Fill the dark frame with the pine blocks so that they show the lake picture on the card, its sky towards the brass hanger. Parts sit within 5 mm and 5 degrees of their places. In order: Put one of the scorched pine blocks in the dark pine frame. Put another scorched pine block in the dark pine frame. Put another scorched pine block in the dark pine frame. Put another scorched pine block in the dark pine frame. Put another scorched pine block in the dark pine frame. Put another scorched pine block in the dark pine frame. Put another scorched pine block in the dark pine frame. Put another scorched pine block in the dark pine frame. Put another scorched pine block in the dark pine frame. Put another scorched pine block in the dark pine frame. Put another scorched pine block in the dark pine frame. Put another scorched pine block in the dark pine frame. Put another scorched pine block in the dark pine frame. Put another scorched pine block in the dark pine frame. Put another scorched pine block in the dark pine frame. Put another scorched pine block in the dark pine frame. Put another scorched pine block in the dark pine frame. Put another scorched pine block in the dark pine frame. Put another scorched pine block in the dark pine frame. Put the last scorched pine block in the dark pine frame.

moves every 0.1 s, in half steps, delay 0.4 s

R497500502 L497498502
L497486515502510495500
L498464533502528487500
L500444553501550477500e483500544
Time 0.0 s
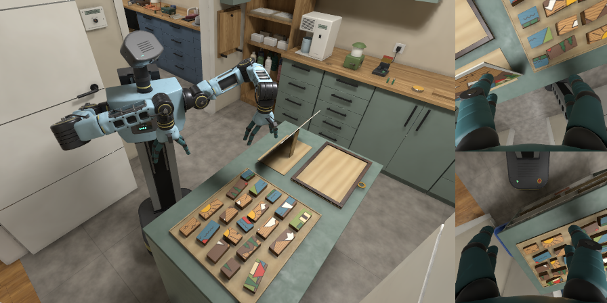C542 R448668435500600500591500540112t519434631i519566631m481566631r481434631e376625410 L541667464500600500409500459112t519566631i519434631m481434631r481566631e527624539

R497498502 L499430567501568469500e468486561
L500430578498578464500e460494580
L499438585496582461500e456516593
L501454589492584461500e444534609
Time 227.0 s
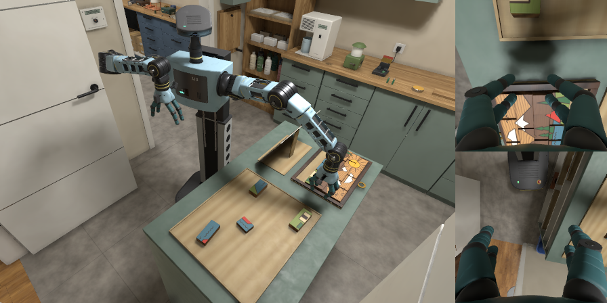C542 R437654481500600500589500455112t519434631i519566631m481566631r481434631e372612521 L610714430500600500428500570048t519532631i519468631m481468631r481532631e557618469

B551487499
B552487499
B550487498
B543489499
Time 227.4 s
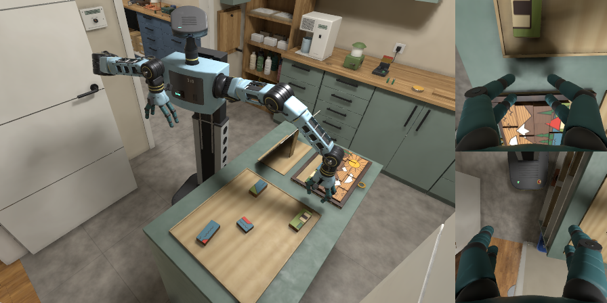C542 R430654474500600500589500455112t519434631i519566631m481566631r481434631e366612514 L603714422500600500429500570048t519532631i519468631m481468631r481532631e551619463

B534492499
B522495500
hold
hold
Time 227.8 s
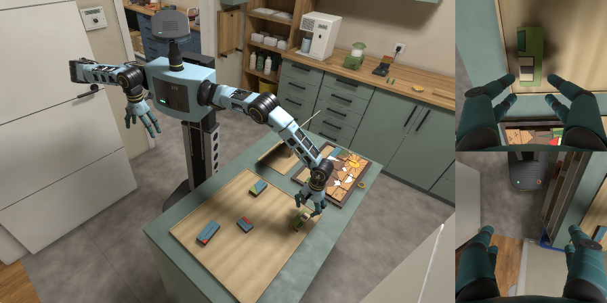C542 R415654456500600500589500455112t519434631i519566631m481566631r481434631e353612498 L588714404500600500429500570048t519532631i519468631m481468631r481532631e537619446

hold
hold
hold
hold
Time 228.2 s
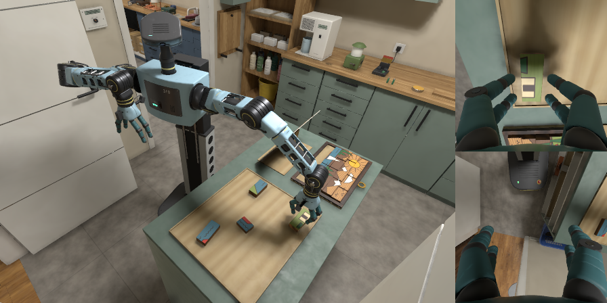C542 R410654450500600500589500455112t519434631i519566631m481566631r481434631e346612490 L583714398500600500429500570048t519532631i519468631m481468631r481532631e530619438

hold
hold
hold
hold
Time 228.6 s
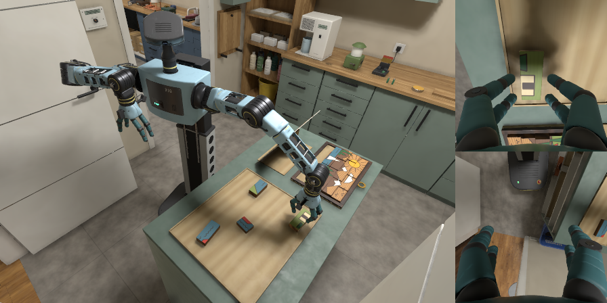C542 R411654451500600500589500455112t519434631i519566631m481566631r481434631e346612491 L583714399500600500429500570048t519532631i519468631m481468631r481532631e530619438

hold
L497502502t500501500i500499500m500498500r500502500
L497528504t500502500i500498500m500497500r500503500
L497554504
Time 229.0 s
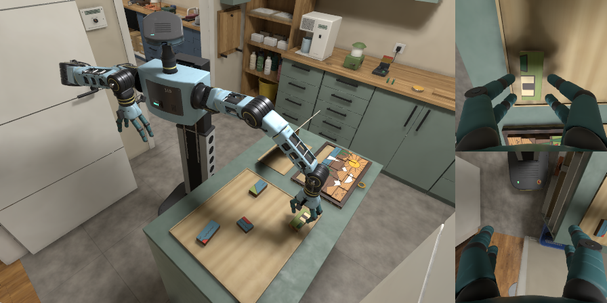C542 R411654451500600500589500455112t519434631i519566631m481566631r481434631e346612491 L583713399500600500429500570048t519532631i519468631m481468631r481532631e530619438

L498560505
L499548503
hold
hold
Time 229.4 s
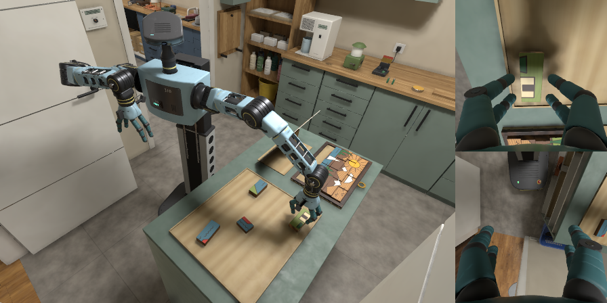C542 R410654451500600500589500455112t519434631i519566631m481566631r481434631e346612491 L583715399500600500429500570050t519533631i519467631m481466631r481534631e530619438

hold
hold
hold
hold
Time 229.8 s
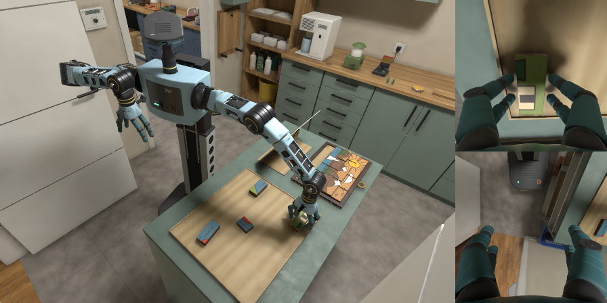C542 R411654451500600500589500455112t519434631i519566631m481566631r481434631e346612491 L583723399500600500429500570052t519534631i519466631m481465631r481534631e532625438

L499500503t500495500i500505500m500505500r500495500
hold
Lm500505500
L497496504t500496500i500505500m500505500r500495500
L497492504t500496500i500505500m500505500r500495500
L497484504t500501500i500499500m500501500
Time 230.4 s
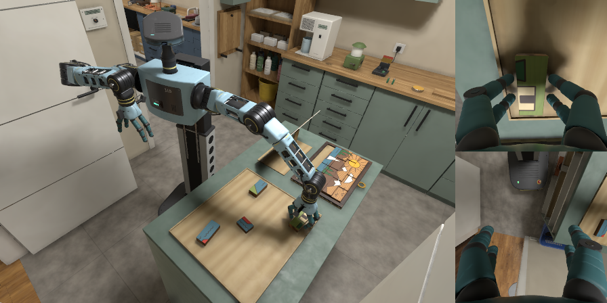C542 R411654451500600500589500455112t519434631i519566631m481566631r481434631e346612491 L583723399500600500429500570050t519533631i519467631m481466631r481534631e532625438

L500462504t500498500i500505499m500505499r500496499
L504440511t500493499i500511498m500511498r500490498
L524430544497498499500t500489498i500516496m500516496r500485496
L547432584496498497500
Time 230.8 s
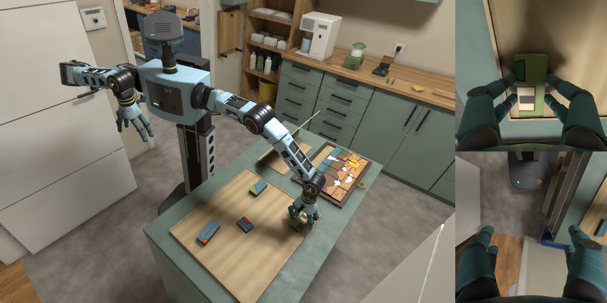C542 R410654451500600500589500455112t519434631i519566631m481566631r481434631e346612491 L583723399500600500429500570041t519529631i519471631m481471631r481529631e532625438

L570452621494498494500t500491498
L584472646493496492500
L582490660492496490500
L574498669491496489500
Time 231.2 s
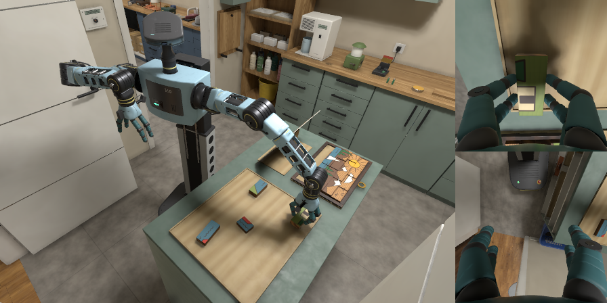C542 R410654451500600500589500455112t519434631i519566631m481566631r481434631e346612491 L584716400500600500429501570040t519528631i519472631m481472631r481528631e531620439

L552500675491496489500
L532500681493496488500
L516504681493496488500
L506508675494496490500
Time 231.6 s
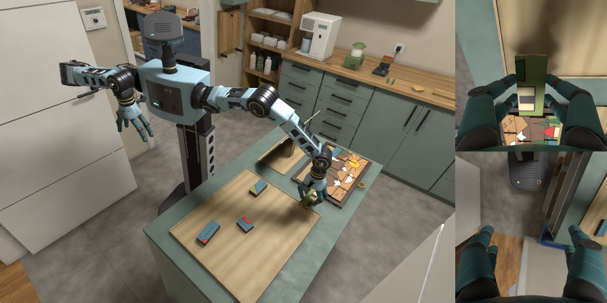C542 R411654451500600500589500455112t519434631i519566631m481566631r481434631e346612491 L596710420504600495428506569039t519528631i519472631m481472631r481528631e535611447

L502512648495496491500
L498512616
L499508572
hold
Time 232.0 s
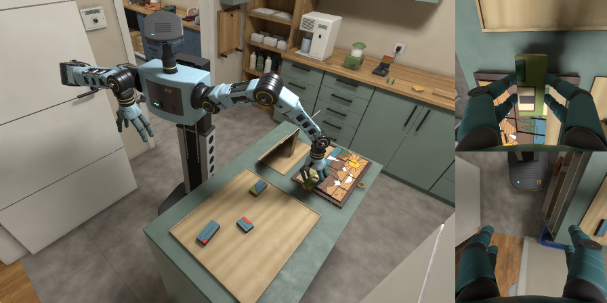C542 R410654451500600500589500455112t519434631i519566631m481566631r481434631e346612491 L603711447510599490427514567039t519528631i519472631m481472631r481528631e540605458

L500500516
L498498505500500500500
hold
hold
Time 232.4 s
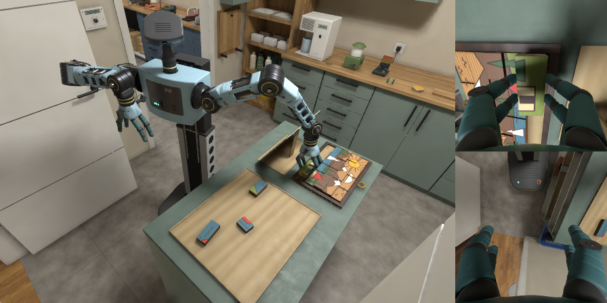C542 R411654451500600500589500455112t519434631i519566631m481566631r481434631e346612491 L603713466514598488427518565039t519528631i519472631m481472631r481528631e543603468

L501522502
L500544500
L500554500
L499546498
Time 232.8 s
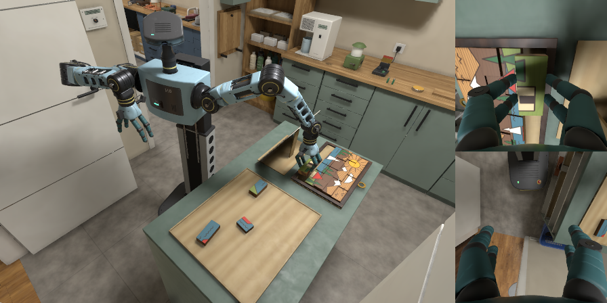C542 R410654451500600500589500455112t519434631i519566631m481566631r481434631e346612491 L603713468514598488427518565039t519528631i519472631m481472631r481528631e544603468

L497530495
L494516490500498500500
L495508491
hold
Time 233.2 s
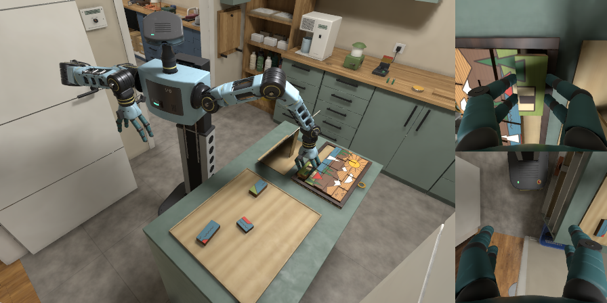C542 R411654451500600500589500455112t519434631i519566631m481566631r481434631e346612491 L604719468513598488427518565039t519528631i519472631m481472631r481528631e546606468

L499502498
hold
hold
hold
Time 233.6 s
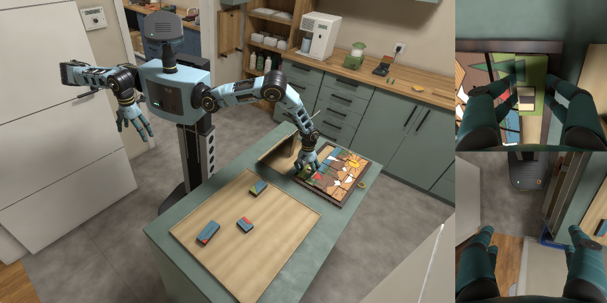C542 R410654451500600500589500455112t519434631i519566631m481566631r481434631e346612491 L603722467513598488426518565039t519527631i519472631m481472631r481528631e547609468

Lt500493499i500511498m500511498r500490498
L498500501t500498499i500504499m500504499r500496499
L498498501t500501500i500499500m500499500r500501500
L498492501t500503500i500497500m500497500r500503500
L498482501t500503500i500497500m500497500r500504500
L495468498
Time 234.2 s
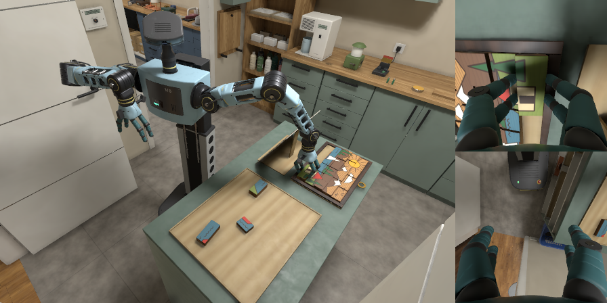C542 R410654451500600500589500455112t519434631i519566631m481566631r481434631e346612491 L603722466513598489426517565039t519528631i519472631m481472631r481528631e547609467

L480456488t500502500
L458452471501500502500i500499500m500499500
L425462439503500505500
L392478414507500508500
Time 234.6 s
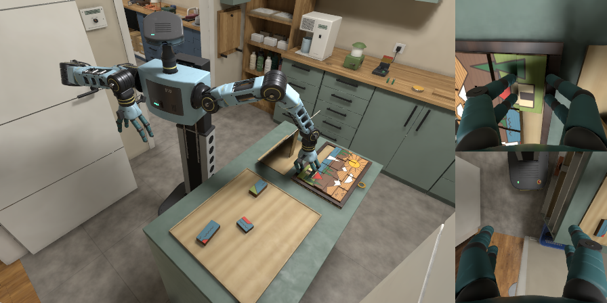C542 R411654451500600500589500455112t519434631i519566631m481566631r481434631e346612491 L603720466513598488426518565045t519531631i519469631m481469631r481531631e546608467

L366490399508500510500
L348498397509500511500
L335500413510500513500
L323502434511500515500
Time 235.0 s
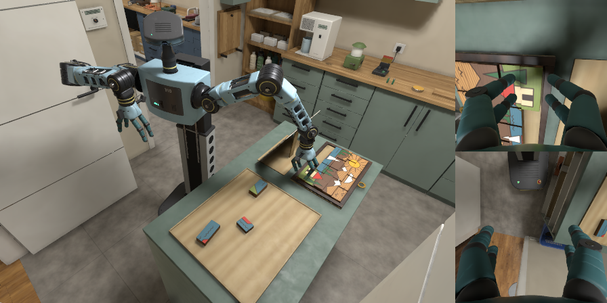C542 R410654451500600500589500455112t519434631i519566631m481566631r481434631e346612491 L596714460513599489426517565048t519532631i519468631m481468631r481532631e542601465

L319504454511500515500
L322506469510500513500e422472468
L348508482509500511500e452476492
L381508488e481480511
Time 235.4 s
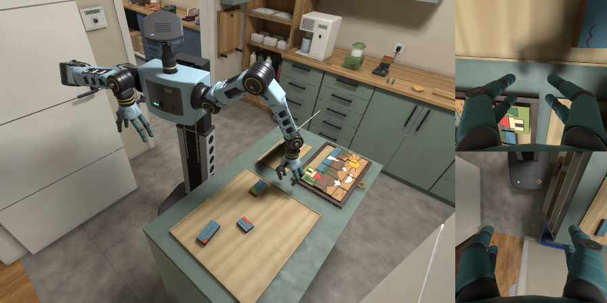C542 R410654451500600500589500455112t519434631i519566631m481566631r481434631e346612491 L573713445508600494425510565048t519532631i519468631m481468631r481532631e530595455

L425506494e499488514
Le506494510
hold
L494498501499500503500
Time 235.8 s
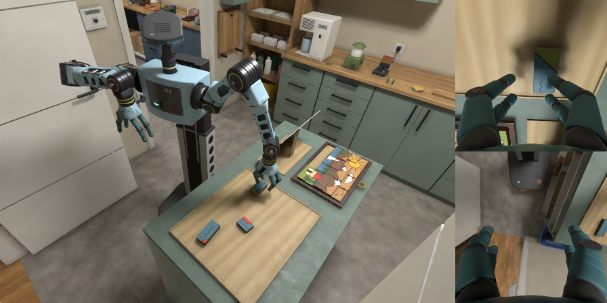C542 R410654451500600500589500455112t519434631i519566631m481566631r481434631e346612491 L547714439502600499424502566048t519532631i519468631m481468631r481532631e517590449

hold
hold
L497518504t500502500i500497500m500497500r500503500
L497538504
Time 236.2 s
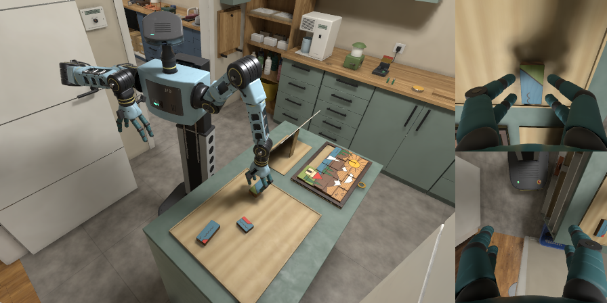C542 R411654451500600500589500455112t519434631i519566631m481566631r481434631e346612491 L540715439501600500424501566048t519532631i519468631m481468631r481532631e517588451

L497544504m500498500
L498538501e519530480
hold
L499510503
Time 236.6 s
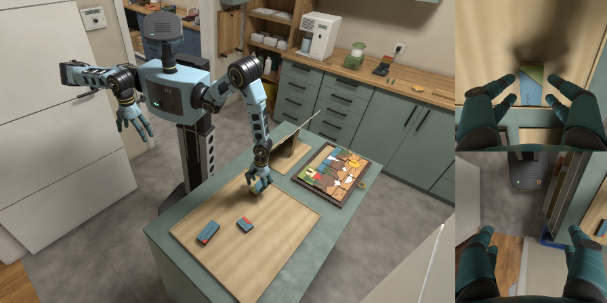C542 R410654451500600500589500455112t519434631i519566631m481566631r481434631e346612491 L540716438500600500425500566050t519533631i519467631m481467631r481533631e517588451

hold
hold
hold
hold
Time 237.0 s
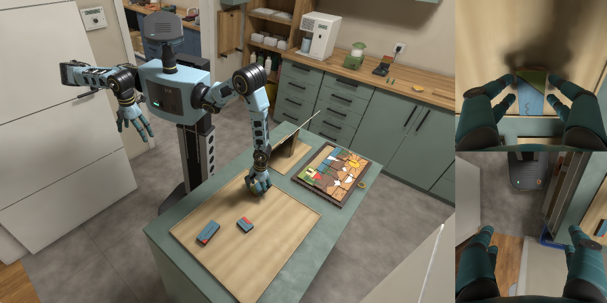C542 R411654451500600500589500455112t519434631i519566631m481566631r481434631e346612491 L540722438500600500424500566052t519534631i519466631m481466631r481535631e521593449

hold
Lt500495500i500505500m500505500r500495500
L499500503
Lt500495500i500505500m500505500
L499498503t500496500i500505500m500505500r500495500
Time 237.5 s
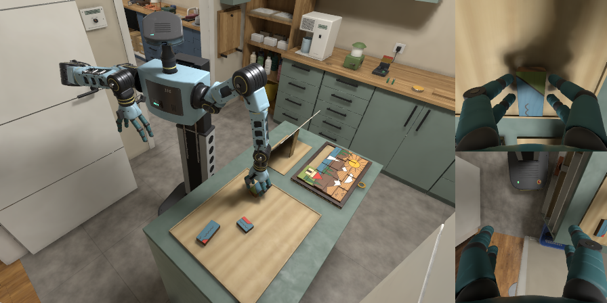C542 R411654451500600500589500455112t519434631i519566631m481566631r481434631e346612491 L540722438500600500424500566052t519534631i519466631m481466631r481535631e521594448

L499492503t500499500i500505500m500505500
L499484503t500501500i500499500m500501500r500496500
L499464503t500497500i500505499m500505499r500496500
L506444503t500492499i500510498m500511497r500490498e473460526
